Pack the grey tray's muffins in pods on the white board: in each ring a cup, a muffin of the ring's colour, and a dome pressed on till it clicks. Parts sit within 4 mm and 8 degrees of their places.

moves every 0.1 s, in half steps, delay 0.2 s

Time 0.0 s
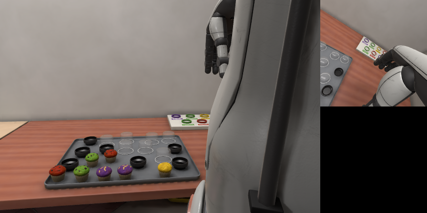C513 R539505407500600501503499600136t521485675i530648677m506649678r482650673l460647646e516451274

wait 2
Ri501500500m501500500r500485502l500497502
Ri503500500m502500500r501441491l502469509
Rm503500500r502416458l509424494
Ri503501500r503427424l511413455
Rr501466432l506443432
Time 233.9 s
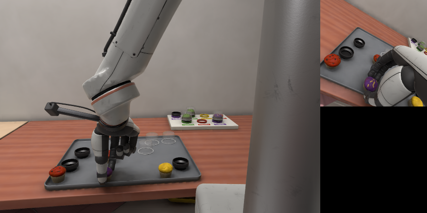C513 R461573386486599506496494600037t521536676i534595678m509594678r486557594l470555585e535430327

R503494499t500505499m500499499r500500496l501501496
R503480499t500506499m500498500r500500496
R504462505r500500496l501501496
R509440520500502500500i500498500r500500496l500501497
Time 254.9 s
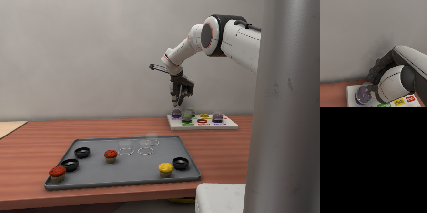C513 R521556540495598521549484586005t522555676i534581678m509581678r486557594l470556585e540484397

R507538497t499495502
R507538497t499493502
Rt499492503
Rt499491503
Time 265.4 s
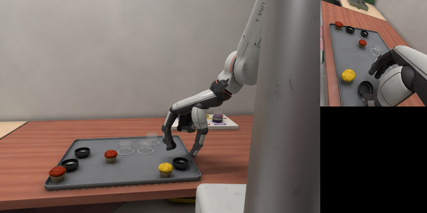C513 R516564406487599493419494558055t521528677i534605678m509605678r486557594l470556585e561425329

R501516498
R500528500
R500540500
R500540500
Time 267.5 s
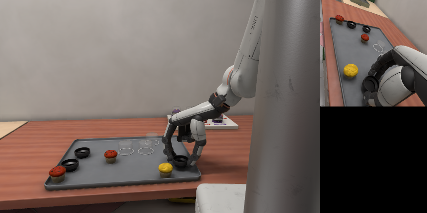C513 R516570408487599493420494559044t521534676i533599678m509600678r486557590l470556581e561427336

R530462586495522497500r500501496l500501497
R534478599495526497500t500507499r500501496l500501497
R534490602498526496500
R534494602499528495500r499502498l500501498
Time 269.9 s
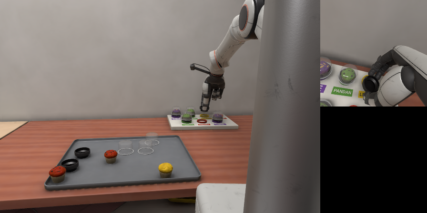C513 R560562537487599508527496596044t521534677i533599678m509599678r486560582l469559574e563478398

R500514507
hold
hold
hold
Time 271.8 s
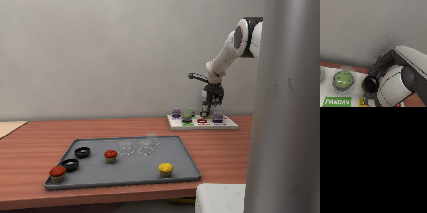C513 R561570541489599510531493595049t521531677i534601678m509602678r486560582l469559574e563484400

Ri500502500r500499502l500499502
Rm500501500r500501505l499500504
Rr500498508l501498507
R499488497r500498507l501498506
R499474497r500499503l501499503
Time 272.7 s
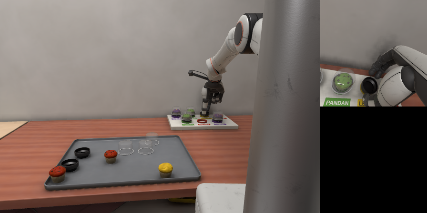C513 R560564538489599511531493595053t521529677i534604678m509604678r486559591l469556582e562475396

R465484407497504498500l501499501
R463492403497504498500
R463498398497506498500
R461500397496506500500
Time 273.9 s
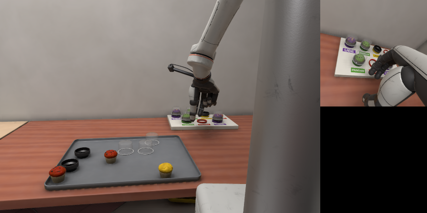C513 R534558474491599512542493591054t521529677i534604678m509604678r486557594l470555584e552434355

R462502400496506500500
R464502401497504501500
R464502401497504501500
R463502398496506500500
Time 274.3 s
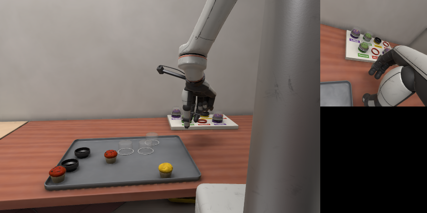C513 R527558455493599512545493589054t521529677i534604678m509604678r486557594l470555584e551429342

R462502400496506500500
R462502400496504500500
R462502400496504500500
R463500403496504500500
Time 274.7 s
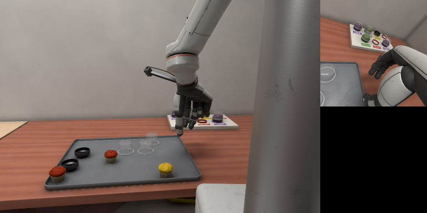C513 R518558433493599512549493587054t521529677i534604678m509604678r486557594l470555584e553426331

R463502403496506500500
R463504403496506500500
R463508406496504500500
R466514409496504500500
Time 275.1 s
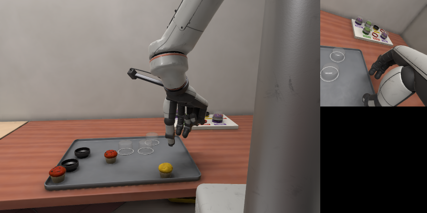C513 R510559412495599512553493585054t521529677i534604678m509604678r486557594l470555584e555425323

R472520427
R481522454
R492518479
R500510493
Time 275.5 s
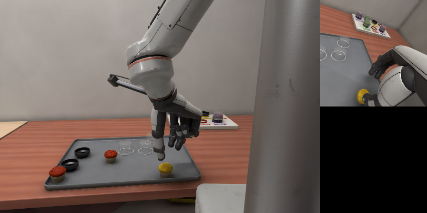C513 R503562394495599512555493583054t521529677i534604678m509604678r486557594l470555584e553425322

R501502498497502501500
hold
hold
hold
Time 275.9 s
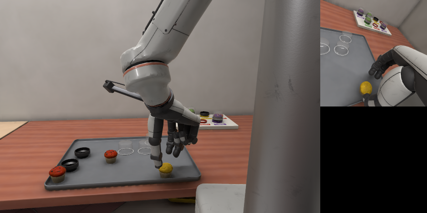C513 R502564392495599510556494583054t521529677i534604678m509604678r486557594l470555584e551425322

hold
R502500501
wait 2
R502498501
hold
R502500501t500503500i500497500m500498500
R503508499i500499500m500499500
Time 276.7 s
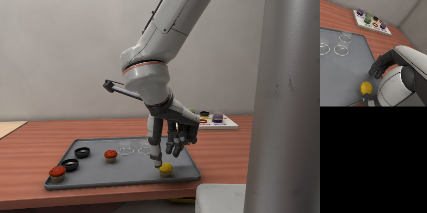C513 R502564392495599510556494583053t521529677i534604678m509604678r486557594l470555584e551425322

R504518498t501507499i500497499m500497499r500500497l500501497
R503528499t501500500i500499500m500499500r500499500l500500501
R503534499t500503500i500498500m500498500r500500499l500500499
R503530499t500499500i500500501r500500502l500500502
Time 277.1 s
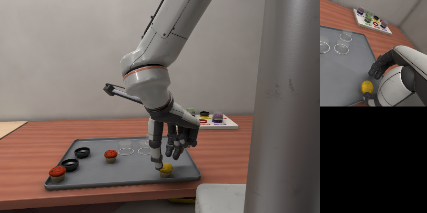C513 R502568392495599510556494583046t522534676i534601678m509602677r486557592l470556583e548426324

R501518498t500502500i500499500r500501500
R501508498t500499500m500499500r500500501
hold
hold
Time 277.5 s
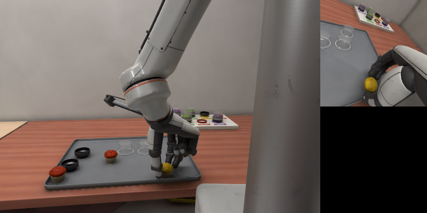C513 R502573392495599510556494583045t522534676i534600678m509600678r486557594l469556585e544427327

Rt500504500i500495500m500496500
Rm500495500
Ri500495500
Rt500504500i500495500m500495500
Rt500499500i500501500m500495500
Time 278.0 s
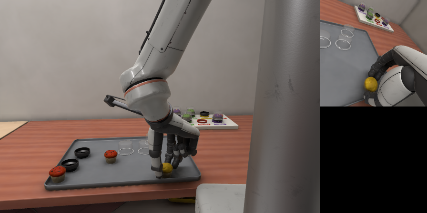C513 R502573392495599510556494583038t522536676i534596678m509596678r486557594l469556585e544427327

Rt500501500i500499500m500499500
Rt500505499i500498499r500500497l501500498
Rt500505499r500500496l501500496
R503492499m500499499r500500496
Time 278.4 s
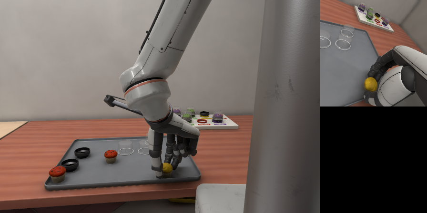C513 R502573392495599510556494583037t522536677i534595678m509594678r486557593l470556584e544427327

R502478501m500498499r500500496l500500496
R505458508i499497500r499501497l500501497
R511436521500498500500r499501497
R518434544
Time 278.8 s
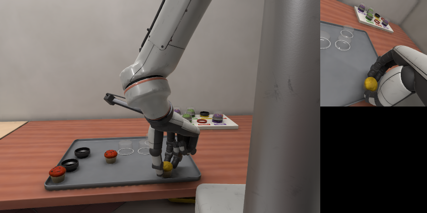C513 R503568393495599510556494583035t521538676i534594678m509594678r486557588l470556579e548426324

R529452571500496500500t501504500r500501498l500500499
R538470593500494500500
R542484600500494500500t501505499i500497499m500498499r500501498l501501498
R542492600503496499500i500496499m500497500r500501498
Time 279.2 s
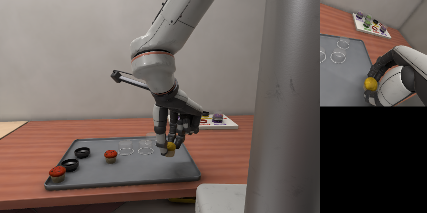C513 R507557404495599509553495585034t521538676i533594678m509594678r486558586l469557578e556425322

R542498597503496499500
R541498599503496499500
R542498600503496499500
R541498599504496500500
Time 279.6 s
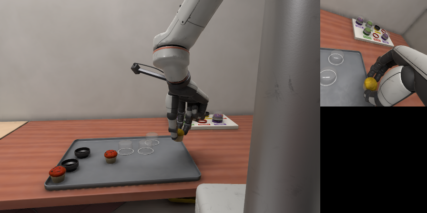C513 R516556426494600507549496587033t522539676i534593678m509593678r486559584l470558576e554426329

R541498599505496499500
R542498600504496498500
R542498600503496499500
R541498599504496500500
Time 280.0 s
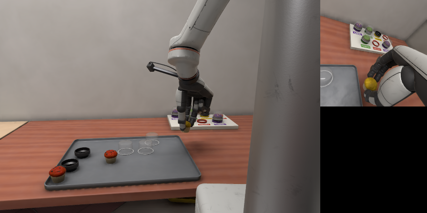C513 R525556449494600508546496589032t522539676i534593678m509592678r486559584l470558576e552429341

R541496599504494500500
R541496599
R541498599503496499500
R541498602503494499500
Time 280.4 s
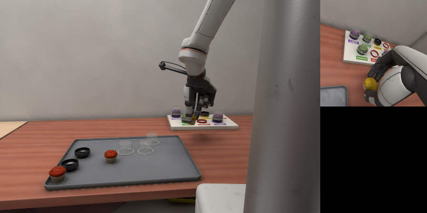C513 R533555471494600508542496591031t522539676i534592678m509592678r486559584l470558576e552434355

R541496602504494500500
R541496599504496500500
R541498599504496500500
R542498600503496499500
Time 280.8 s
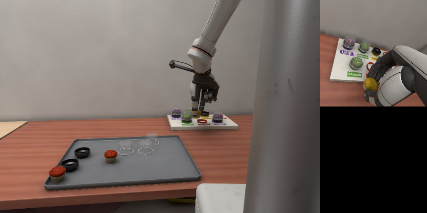C513 R543555496494600507538496592031t522540676i534592678m509592678r486559584l470558576e554442369

R542498600502496501500
R541498599503494502500
R542502600504494500500
R538506595504496500500
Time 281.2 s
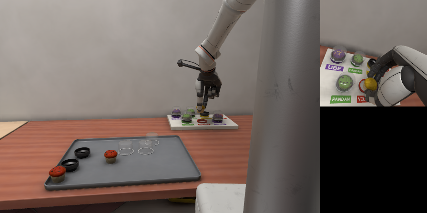C513 R551554515493600506535496594031t522540676i534592678m509592678r486559584l470558576e557456384

R532510582504496500500
R529512571
R521518550504498500500
R512524531
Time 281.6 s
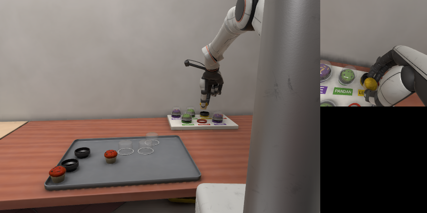C513 R559555534493600506531496595031t522540676i534592678m509592678r486559584l470558576e561476397

R506516513
hold
hold
hold
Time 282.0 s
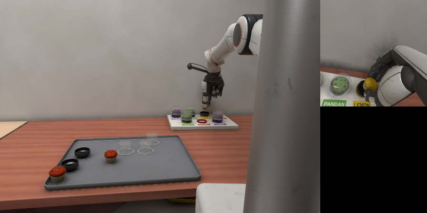C513 R561559541492599507530495595031t522540676i534592678m509592678r486559584l470558576e562483400

hold
hold
R499498497
Rt500503500m500498499
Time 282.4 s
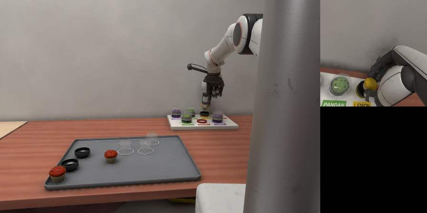C513 R561559541492599508530494595031t522540676i534592678m509592678r486559584l470558576e562482400

hold
hold
R501508498t500504499
R502518497
R500522496
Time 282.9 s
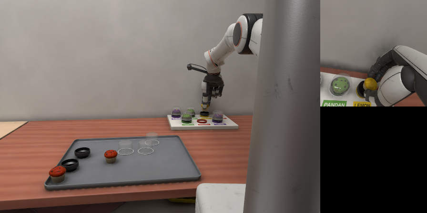C513 R561561541493599508530495595030t522540676i534592678m509591677r486559584l470558576e562483400

R499520497
R499518497
R501514498
hold
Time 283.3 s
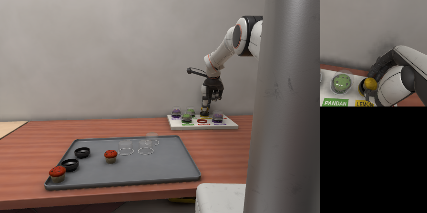C513 R561565540492599508530495595030t522541676i534592678m509591677r486559584l470558576e562484400

R502500497
hold
hold
Rt500502500
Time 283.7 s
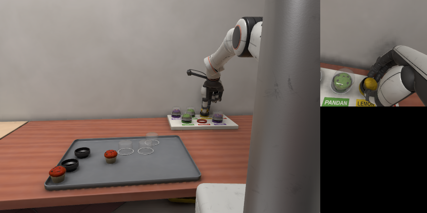C513 R561566540493599508530494595030t522540676i534592678m509591677r486559584l470558576e562484400

Rt500501500i500499500m500499500
Rt500499500i500501500m500501500
Rt500499500i500502500m500502500
Rt500498500i500503500m500503500
Rt500497500i500503500m500504500
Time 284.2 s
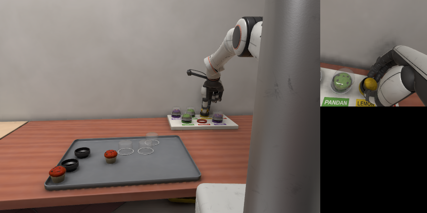C513 R561566540493599508530494595032t522539676i534593678m509591677r486559584l470558576e562484400

Rt500494500i500506500m500508501r500500501l500499501
Rt500491500i500509500m500513501r500498504l500499502
Rm500513501r500499507
Rr500499507l500499502
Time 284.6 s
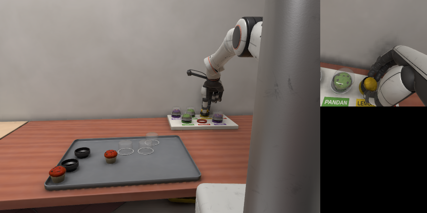C513 R561566540493599508530494595041t521535676i534597678m509597677r486559585l469557577e562484400

Rm500501500r500501504l500500502
Rm500497500r500500503l500500502
R501494498l501500502
R501482498l500500502
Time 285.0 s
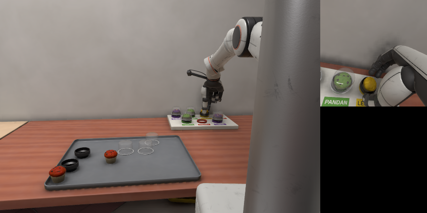C513 R561566540493599508530495595055t521529676i534604678m509607678r486558592l469556580e562484400

R499466497l500500502
R491444488500498500500l500500503
R479432473
R460442450500496500500
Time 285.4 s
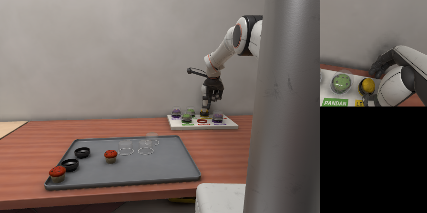C513 R560561540492599508530494595054t521529676i534604678m509604678r486557593l469556582e561480399

R445466432500492500500l501499501
R434484423500490500500
R432492419499490502500
R433500418497490501500
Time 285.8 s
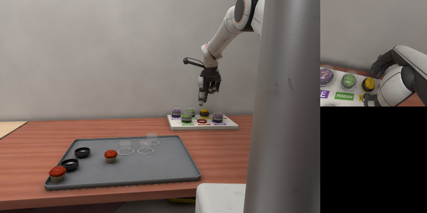C513 R551551529492599509526493596054t521529676i534604678m509604678r486557593l470556584e558461388

R433504418497492501500
R430504418497492501500
R432504419497490501500
R432504419499490502500
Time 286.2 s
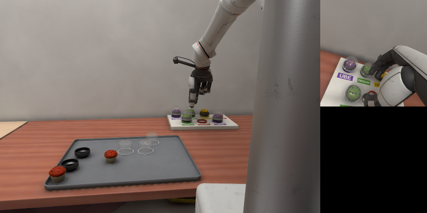C513 R536551512491599509520493598054t521529676i534604678m509604678r486557594l470555585e553449376

R432506419498490503500
R432506419496490502500
R430504418497490501500
R430504418499490502500
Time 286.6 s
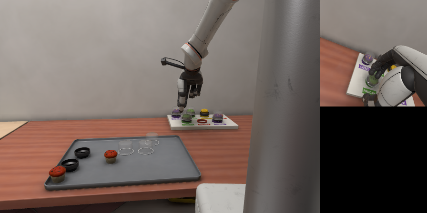C513 R520552494490599508513493599054t521529676i534604678m509604678r486557594l470555585e550441366

R432504419499492502500
R432506419497492501500
R432506419497490501500
R432506419498490503500
